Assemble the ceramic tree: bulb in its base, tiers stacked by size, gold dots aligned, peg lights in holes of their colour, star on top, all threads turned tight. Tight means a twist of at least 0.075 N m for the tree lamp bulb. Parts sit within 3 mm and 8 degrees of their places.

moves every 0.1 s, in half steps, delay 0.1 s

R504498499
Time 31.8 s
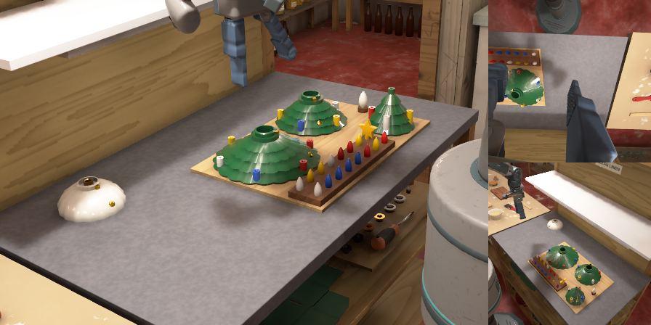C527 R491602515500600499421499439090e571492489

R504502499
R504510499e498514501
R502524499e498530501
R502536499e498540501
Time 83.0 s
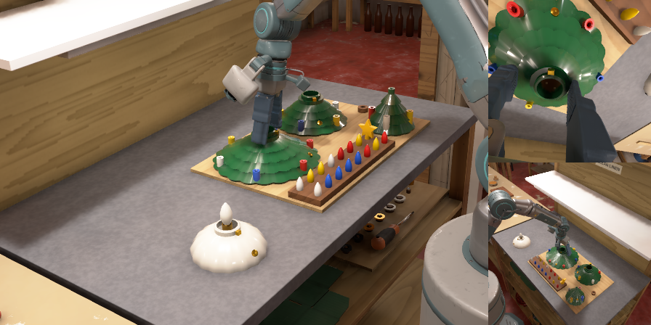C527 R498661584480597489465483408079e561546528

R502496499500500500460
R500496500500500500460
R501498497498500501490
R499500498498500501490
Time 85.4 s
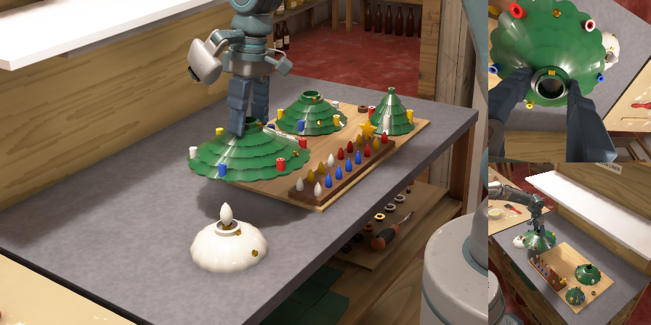C527 R487636541481597489444479420061e570531500

hold
R504492499502500499500
hold
hold
R502494499
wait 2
R501492489502502499500
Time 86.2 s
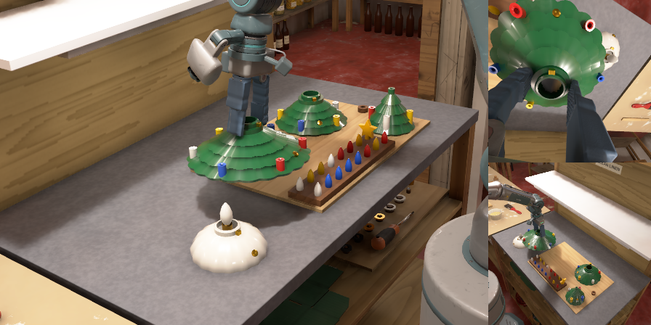C527 R487636541481597489444480420061e570531500

R496492474502504499500
R488490449504510501500
R481490426504514501500
R473492401504518501500
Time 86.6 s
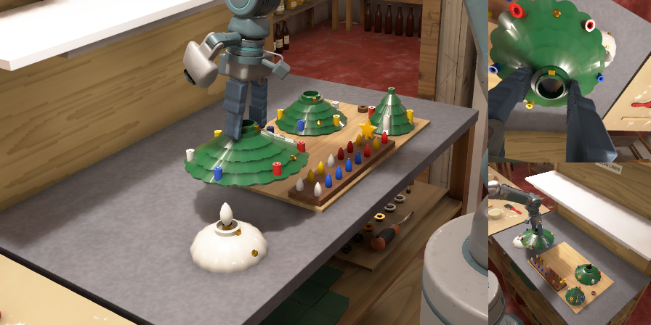C527 R485636535480598491440481422061e571530497

R469494388504522501500
R470494392504522501500
R474496405503518501500
R480498431503512501500
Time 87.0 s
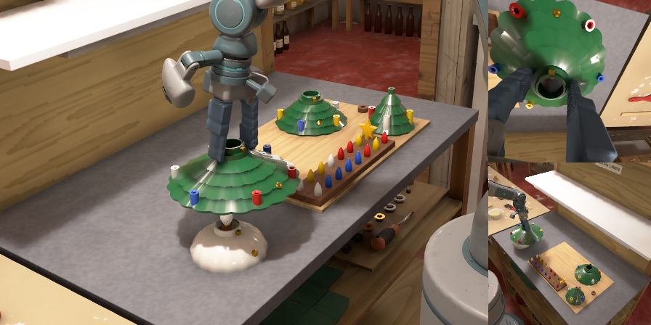C527 R477636510479598499427484434061e572529487

R488500456503508501500
R495512478
R503528495
R504544501499500498500
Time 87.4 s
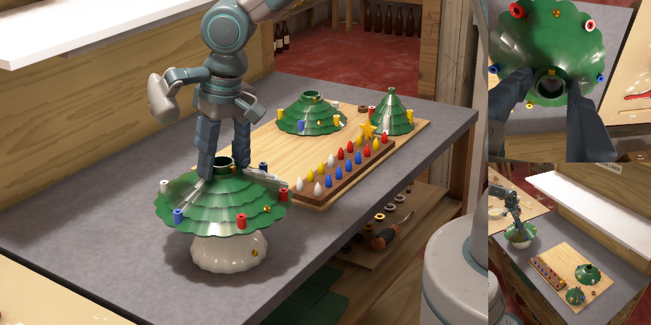C527 R474639501478598501424483437061e570529485

R504548501
R504538499
R506524498
R504512501
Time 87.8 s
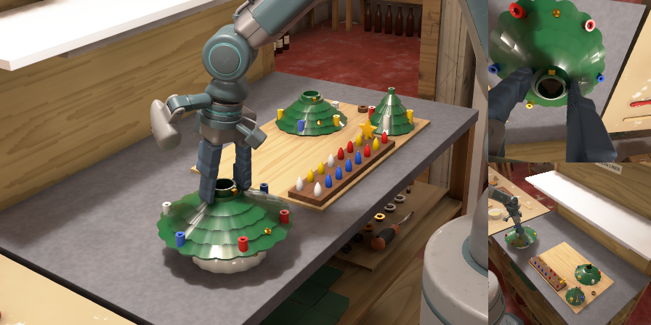C527 R474649502479598500424484437061e565531486

R504510501
hold
R504498499
hold
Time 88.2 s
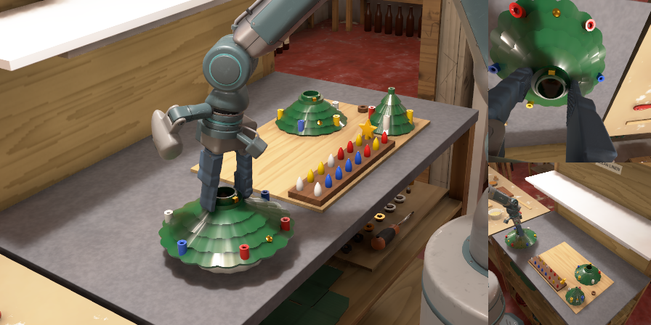C527 R474652502479598501424484437061e563532486

hold
hold
hold
hold
hold
hold
R504494499
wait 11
R502498499500500500518
hold
hold
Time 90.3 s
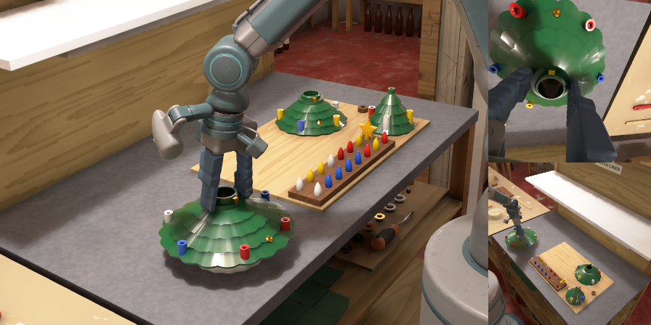C527 R474652502479598501424484437061e563531486

hold
R504496501
R502492499
R499484496
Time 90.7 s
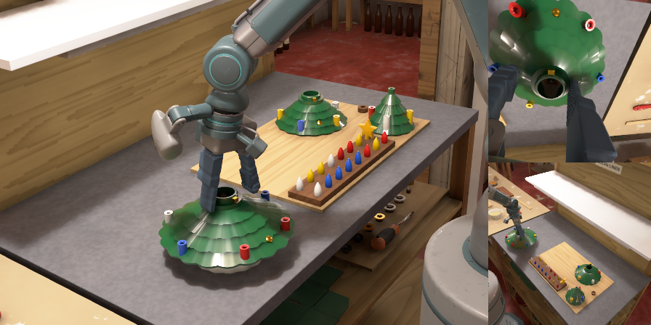C527 R474652502479598501424484437079e563532486

R499464496501498502500
R504444499503494503500
R508434500509476510500
R510434497516456516500
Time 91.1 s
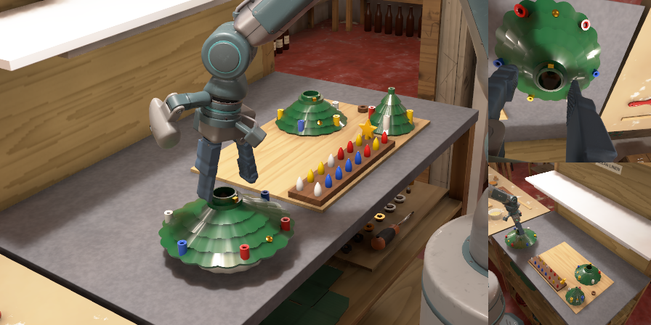C527 R474643501477597502427484434079e571529485

R511450495518446524500
R515472493517442526500
R519490494512446526500
R518500492510452524500
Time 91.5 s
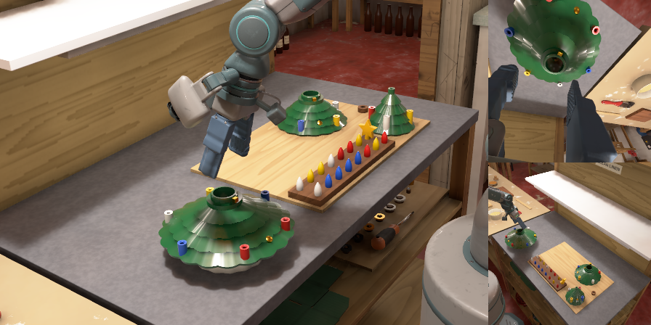C527 R476634500462592502458484411079e581526483

R517504493507458521500
R515504493505466517500
R511504496504478511500
R508500498502488506500
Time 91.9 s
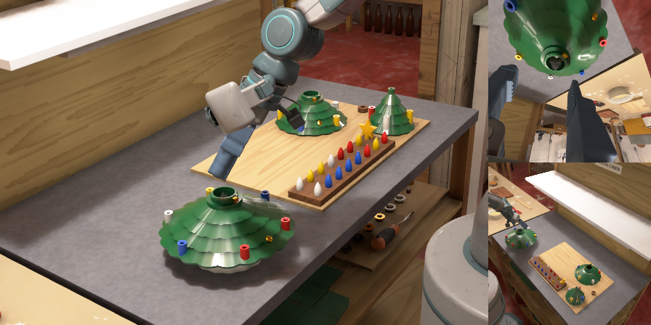C527 R479635499448585492490485402079e587525483

hold
hold
hold
hold
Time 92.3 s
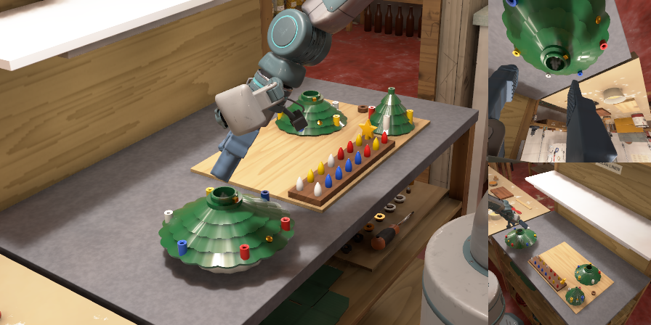C527 R479636498446584490496486401079e588525483

hold
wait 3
R507498508
R512498524500502500500
R516498545500506500500
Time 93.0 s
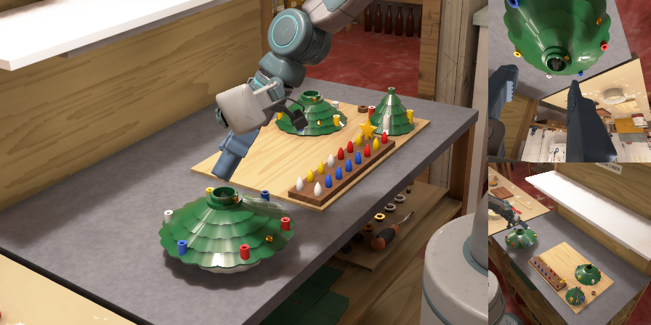C527 R480636501446584490495486401079e588525483

R523498566500510500500
R532498588500512500500
R537498606500514500500
R540500613500516500500
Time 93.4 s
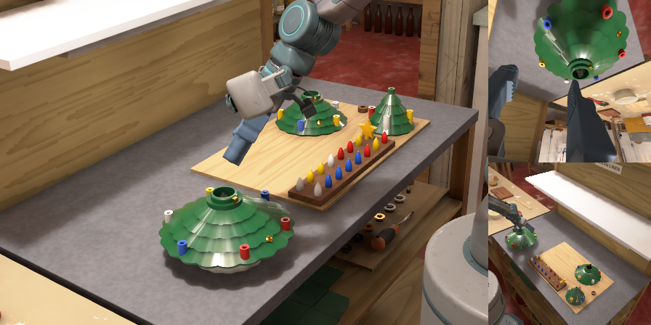C527 R485636516445583494489485402079e589525485

R540500615500516500500
R540500615502516499500
R538502616502516499500
R538500616502516499500
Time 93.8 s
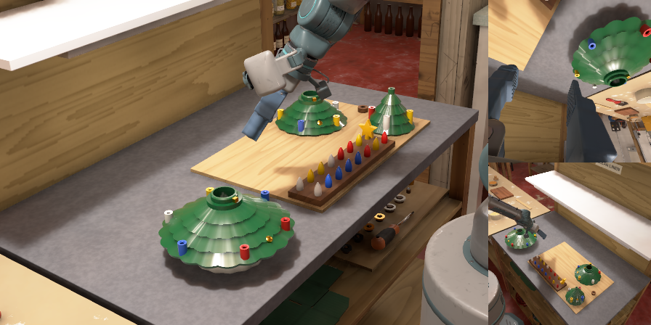C527 R494636545444583500476484404079e587526492

R541500617501516497500
R541500617502516499500
R538502616502518499500
R538504616502518499500
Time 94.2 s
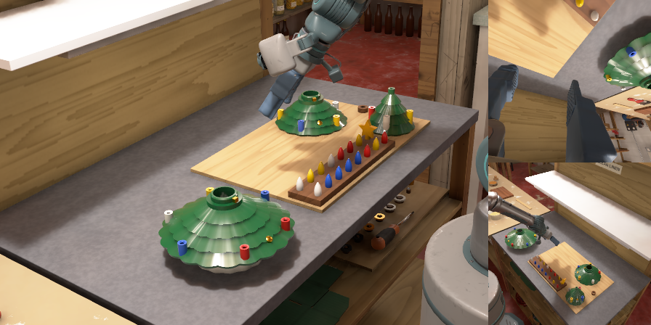C527 R502636567444583505467484407079e585528499

R538504616502516499500
R538506616502516499500
R536510616501516497500
R536512616502516499500
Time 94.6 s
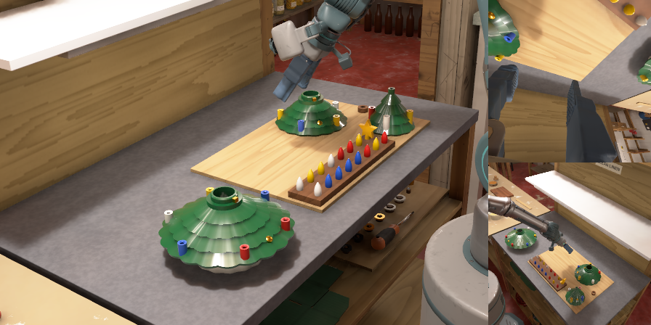C527 R512638596446583512455484412079e582533516

R538514614502516499500
R538516614502516499500
R535522611502516499500
R531530599504514499500
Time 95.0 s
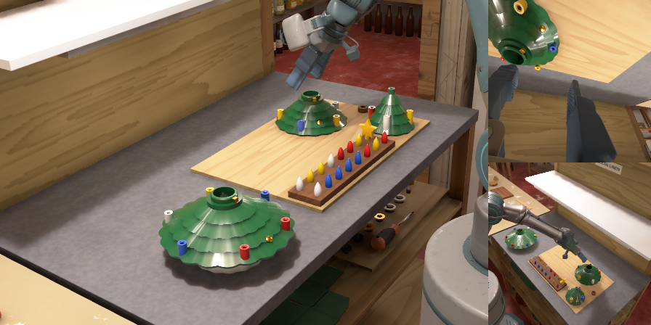C527 R519642618448583517447484417079e582538527

R526534582504512499500
R517534553502508499500
R508532527
R500520508502504499500
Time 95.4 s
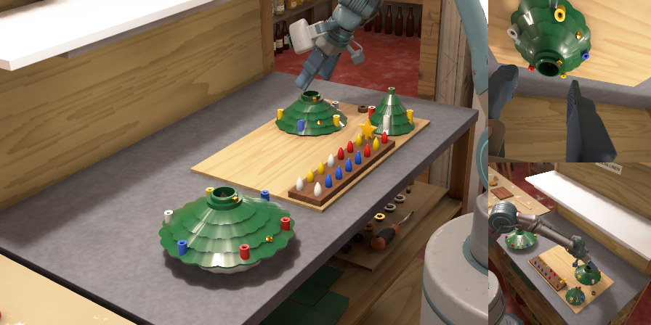C527 R524650634449584521441484421079e582547540

hold
R499498496
hold
hold
hold
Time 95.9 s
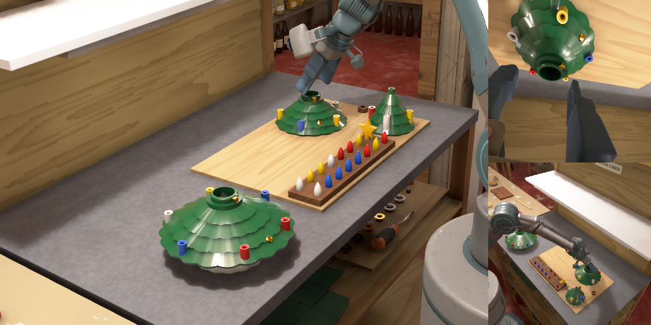C527 R524652635450584522440485421079e581548542

hold
R499496496
R498496494
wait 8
R499506498
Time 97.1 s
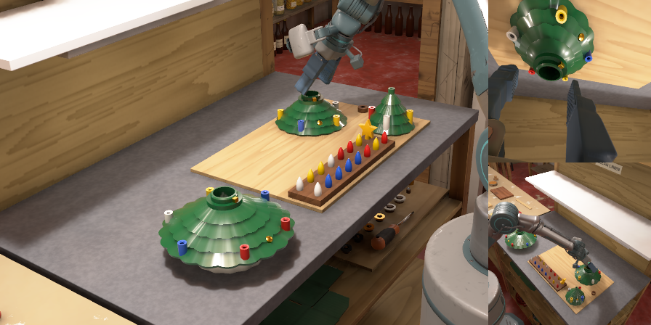C527 R524651634450584522440485421079e581548541

R500514500
R500526500
R502532499
R502530499
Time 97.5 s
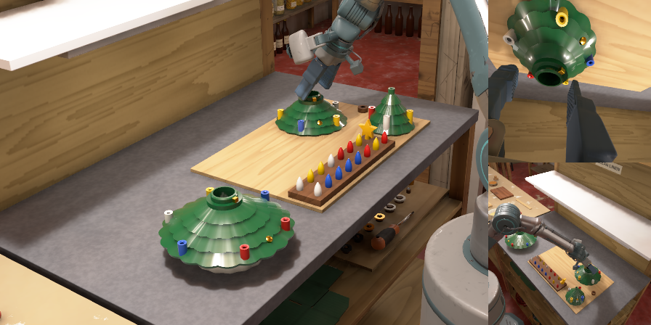C527 R524657635450584522440485421079e580550544

R503522501
R503512501
R502502499500500500460
R502500499500500500460
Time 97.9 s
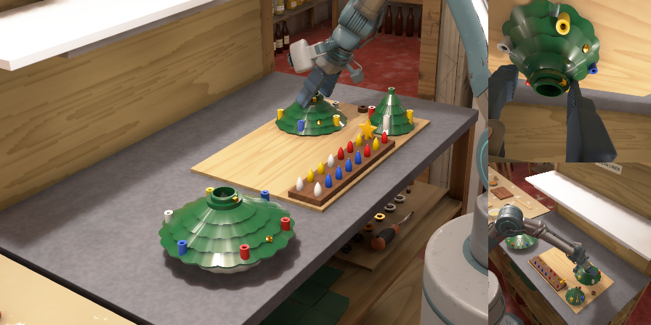C527 R525660636450584522440485421079e580552546

R502500499502500499460
R502500499502500499460
R499504496500498500460
R499504496498500501490
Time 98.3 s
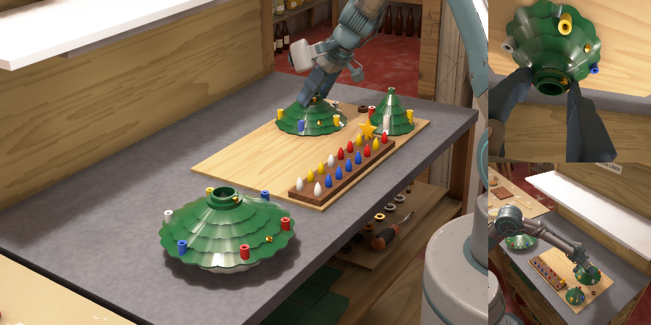C527 R525660636450584524440486421061e580551545

R499502496499500503490
R499494496499500503490
R499482496
R496464489498498501500
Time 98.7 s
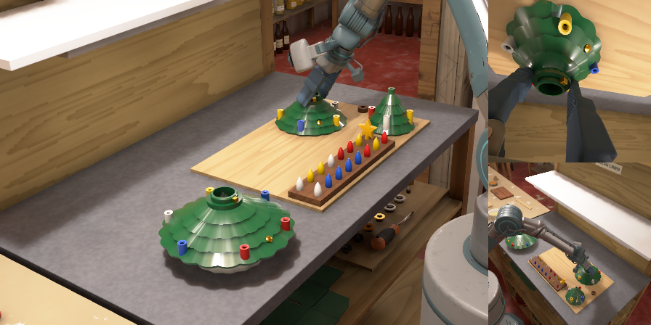C527 R525659636450583523440486421060e580551545

R495448477500496500500
R486438448502494499500
R475440422502490499500
R467444401502488499500
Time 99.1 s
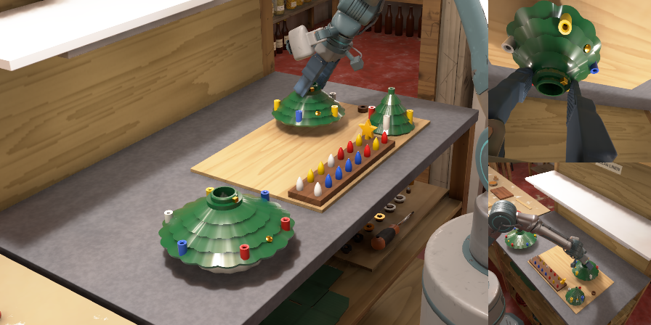C527 R523650628449583521443485419060e581546539

R465452389500486500500
R464456384500484500500
R463458382500484500500
R461460382500484500500
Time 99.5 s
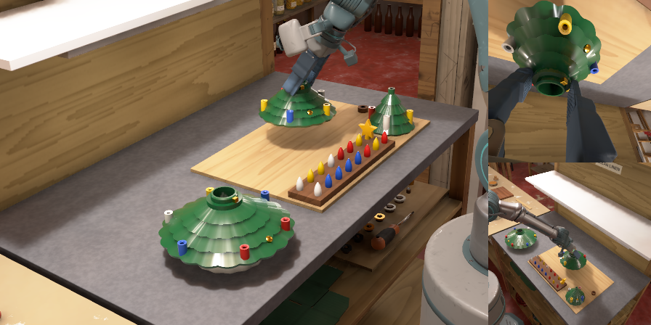C527 R515640605447583516451485414060e582536523

R463462382500484500500
R463464382500484500500
R463464382500484500500
R463464382500484500500
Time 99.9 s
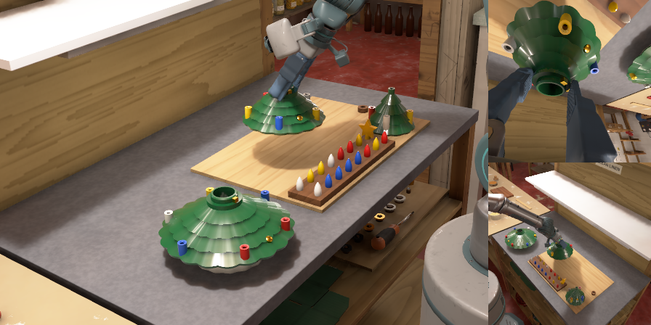C527 R506633579446584510461486409060e584529506

R463466382501484502500
R462468380501484502500
R462470380500482500500
R463472382500482500500
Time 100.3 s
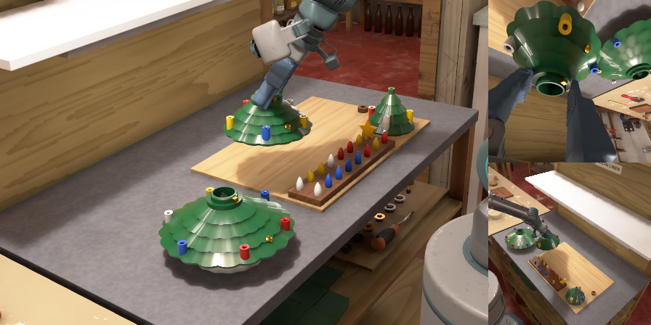C527 R496626550445584503473486405060e590525489

R461474382499484503500
R462474380499484503500
R462476380500484500500
R462482380500484500500
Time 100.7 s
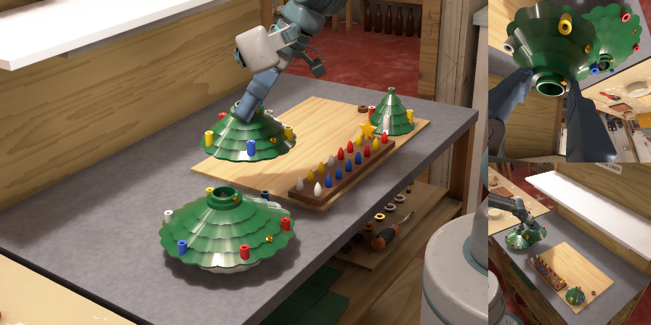C527 R488622524446584497484486402060e596524482

R464488384499484503500
R468500399499484503500
R474510418501488502500
R483520447500492500500
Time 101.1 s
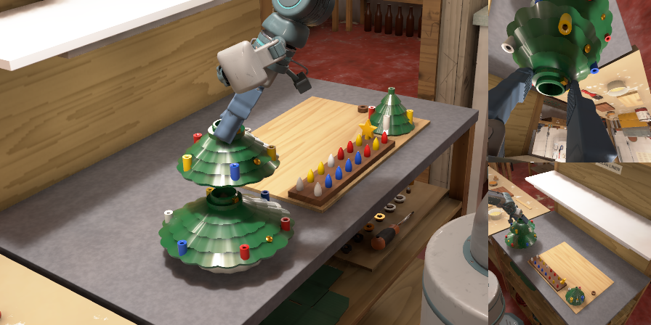C527 R480623502446584491494486401060e595524481

R493524471
R499516490
hold
R504496499
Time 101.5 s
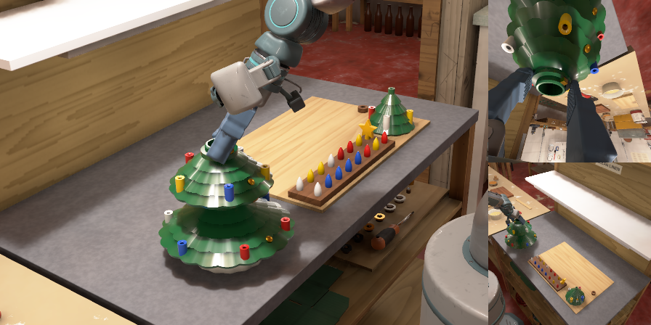C527 R479627498446584490496485401060e593525481

hold
hold
hold
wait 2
R507496502
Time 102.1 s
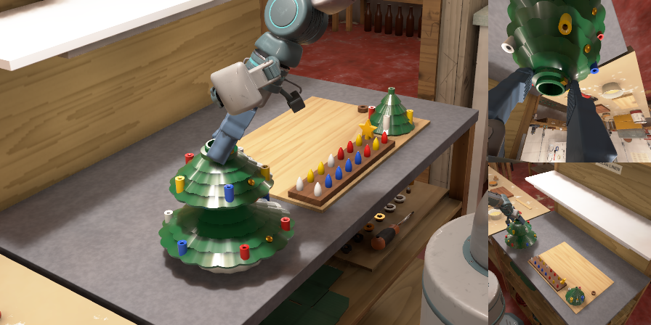C527 R479627498446584490496485401060e592525482

R508496504
R507494502
hold
hold
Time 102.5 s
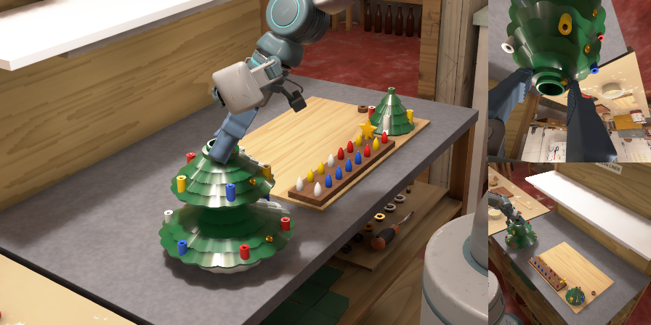C527 R479627498446584490496485401060e593525481

hold
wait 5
R504506501503500501500
R504516501504500499500
R504520501
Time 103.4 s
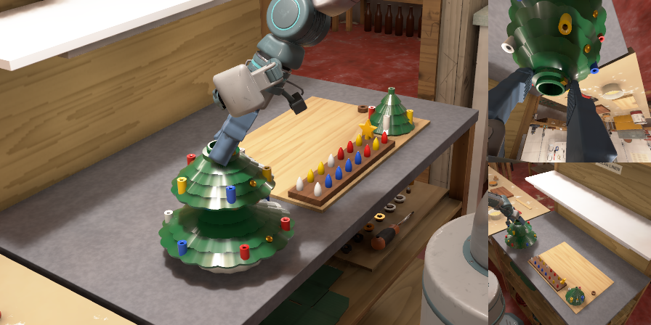C527 R479629498446584490496486401060e592525482

R503518501
R504514501
R504512501
hold
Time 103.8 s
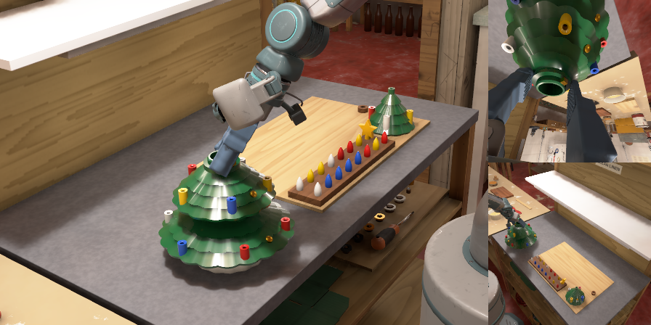C527 R479634499447584491496486401060e589525482

R504498501502502499500
hold
hold
hold
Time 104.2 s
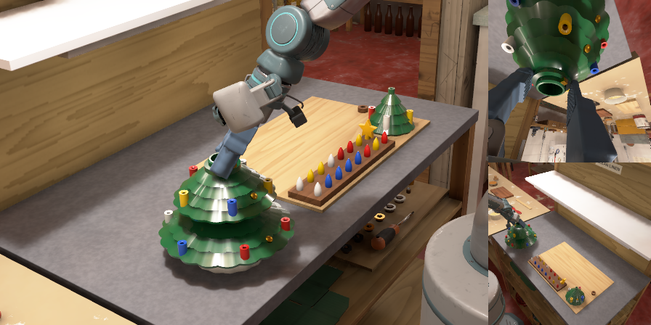C527 R479634499447584492495487401060e589525482

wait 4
R504494499
hold
hold
hold
R503498501500500500519
